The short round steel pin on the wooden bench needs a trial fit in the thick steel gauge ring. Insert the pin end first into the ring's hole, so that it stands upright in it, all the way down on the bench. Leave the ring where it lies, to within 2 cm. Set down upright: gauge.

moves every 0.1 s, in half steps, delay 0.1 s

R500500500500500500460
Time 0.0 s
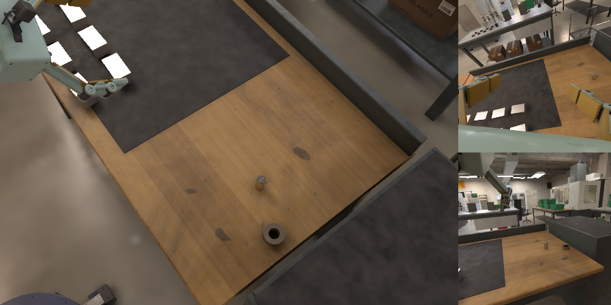C562 R447664399560559555540537416176e380504314

R508504494499500501460
R522508488499500501460
R540514477496500502500
R557522468492502503460
R571528456489502506460
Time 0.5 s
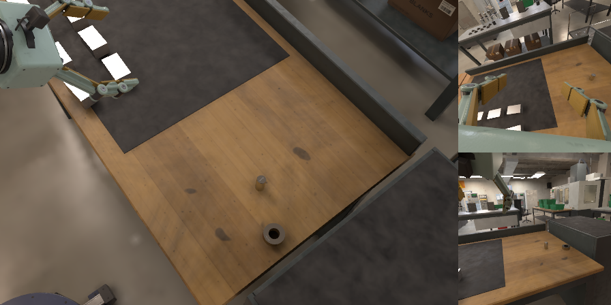C562 R455667395559562552540535415137e386505313

R579534450488504508460
R579538448485504508460
R579542450485504508460
R579544448483504509460
R579544448482506508465
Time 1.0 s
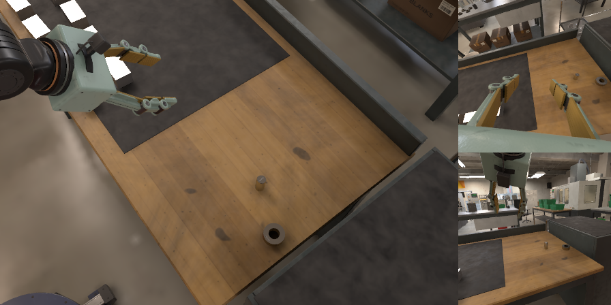C562 R477678381554572543536526410076e402508310

R575546449482506508500
R573550451482506508500
R573552451482506508500
R570556454482504508500
R570560454482504508500
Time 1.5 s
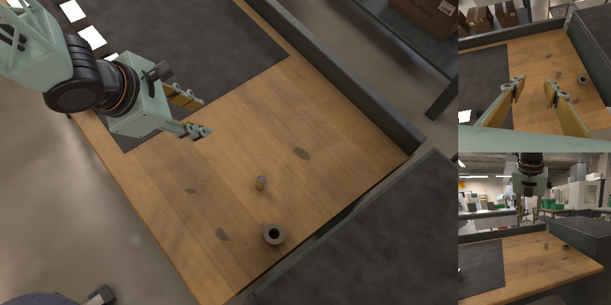C562 R497692367548583529531514406055e420515310

R571562456483506506500
R569566461485506505500
R567570464485504505500
R561572469486504503500
R557574477489504503500
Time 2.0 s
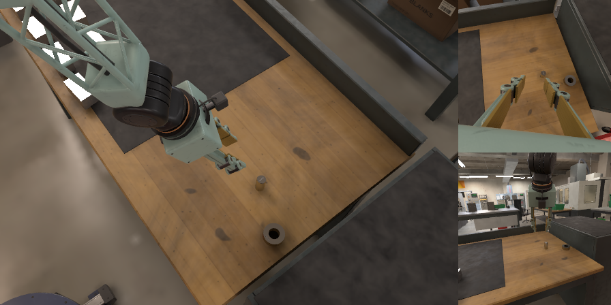C562 R516710357543589515528503404055e440528315

R549570485492502500500
R539562493
R527544500
R519530504
R509518503
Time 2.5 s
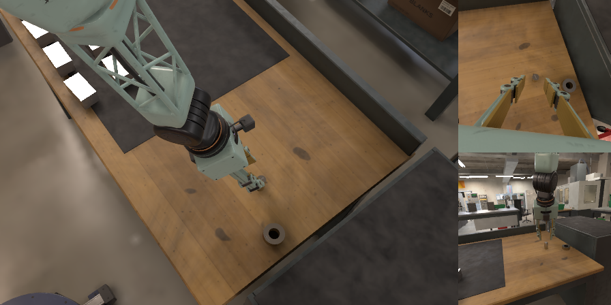C562 R526725355542590512527500404055e453540319

hold
R499500501
hold
hold
R503506500
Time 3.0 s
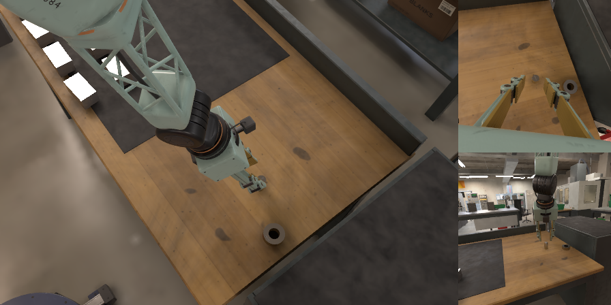C562 R526726355543590512527500404055e453541320

R509516503
R514528502
R520534502
R520532502
R516530504
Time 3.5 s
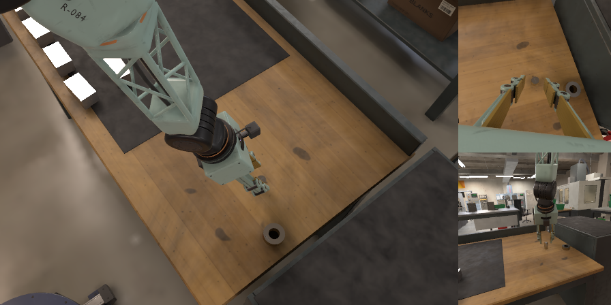C562 R530734355542590511527500404055e459547322

R513522504
R509516503
R504510501
hold
hold
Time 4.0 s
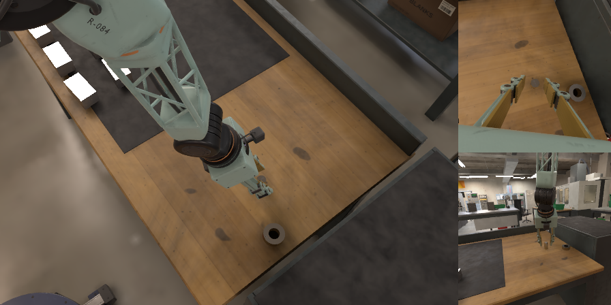C562 R532738356543590512527500404055e462551323

hold
R500500500500500500460
R500500500500500500460
R500500500500500500460
R500500500500500500460
R500500500500500500464
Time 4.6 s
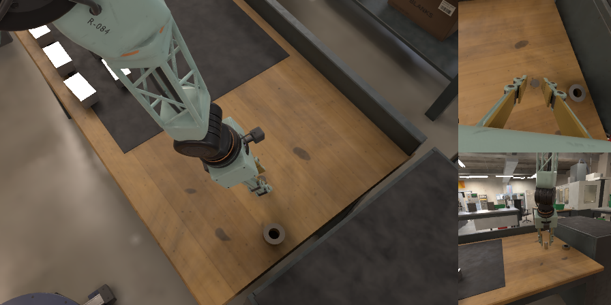C562 R532738356543590512527500404029e462551323

hold
hold
R500492500
R501480499500502500500
R502464489500504500500
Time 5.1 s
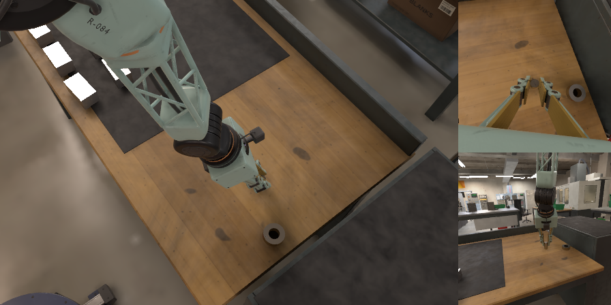C562 R532737356543590512527500404023e461550323

R505452477500506500500
R508448459500508500500
R512452437500510500500
R516466422500512500500
R518482416499512501500
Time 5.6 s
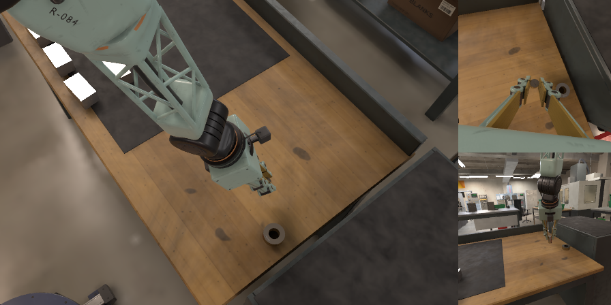C562 R534724345544589509520500402023e457540312

R518500419499510501500
R514514426499510499500
R511522442499508499500
R508526459
R503528473
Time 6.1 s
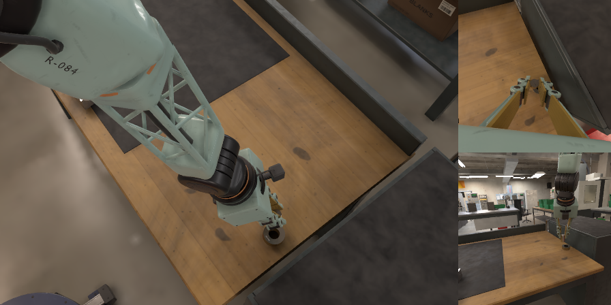C562 R539726326544590506512501401023e463541302

R501524487499502499500
R498514496
R499506499
hold
hold
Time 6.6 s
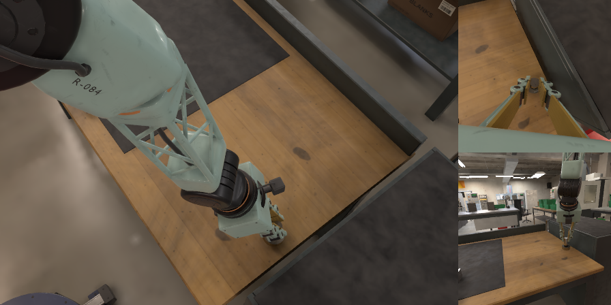C562 R539730323544590505511500401023e466543303

hold
R500500500
R501504499
R501508499
R500510500
R500510500
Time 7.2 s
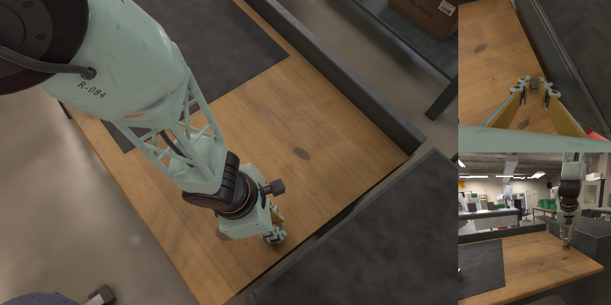C562 R539732323544590505511500401023e467545303

R499508499
R499508499
R500508500
R500510500
R500508500
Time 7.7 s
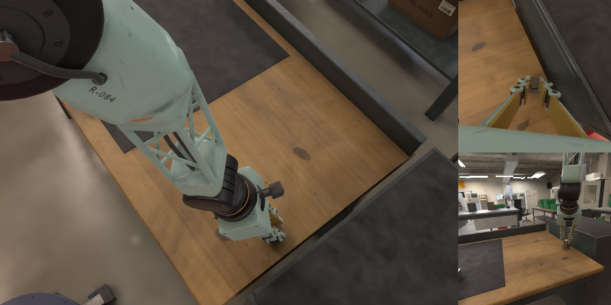C562 R539735323544590505511500401023e469547304

R500508500
R499508501
R499508501
R500508500
R500506500
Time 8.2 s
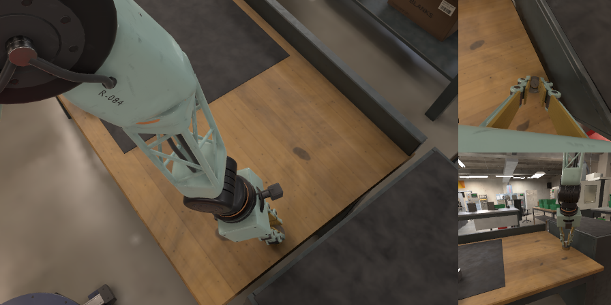C562 R539737323544590505511500401023e470549305

hold
hold
R500500500500500500531
hold
hold
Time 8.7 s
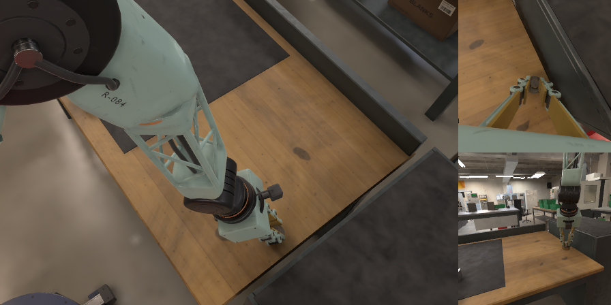C562 R539738323544590505511500401037e470549305

hold
R500498500
hold
R500496500
R500486500
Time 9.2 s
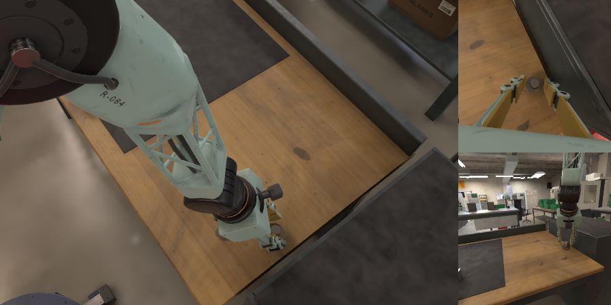C562 R539737323544590505511500401055e470549304

R499472499
R493454499
R490440499
R483426498
R476420497
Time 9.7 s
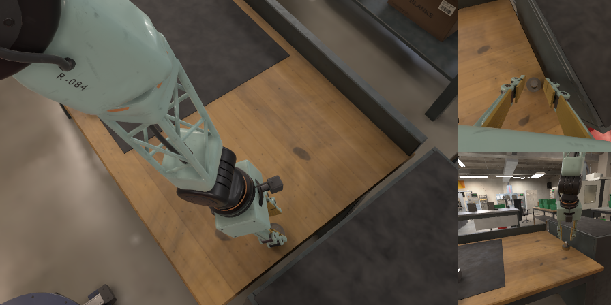C562 R537723323544589505511500401055e460538301

R473422497
R473434497
R479454497
R486470498
R493488499
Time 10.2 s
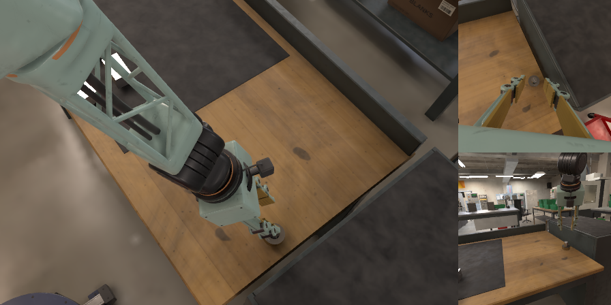C562 R531707322544589505511500401055e447525296

R497498497
hold
hold
R500500500
hold
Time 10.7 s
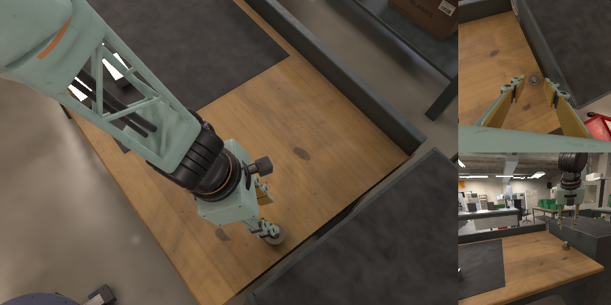C562 R530707322544590505511500401055e446525296

hold
hold
hold
hold
hold
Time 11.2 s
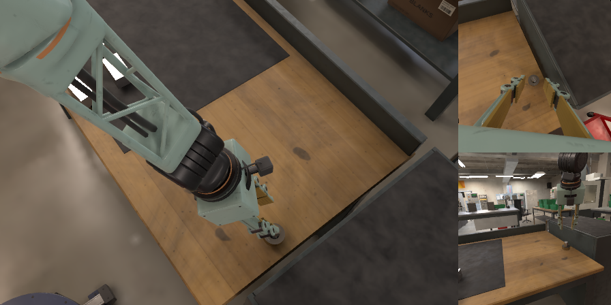C562 R530707322544590505511500401055e446525296

hold
hold
hold
hold
hold
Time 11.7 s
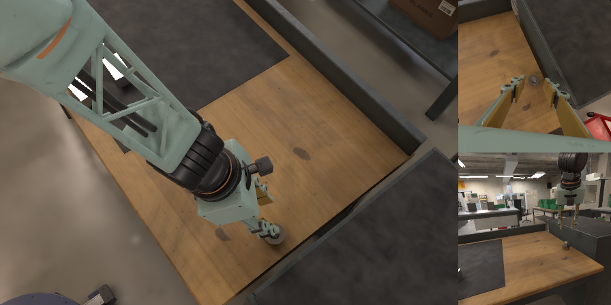C562 R530707322544590505511500401055e446525296

done
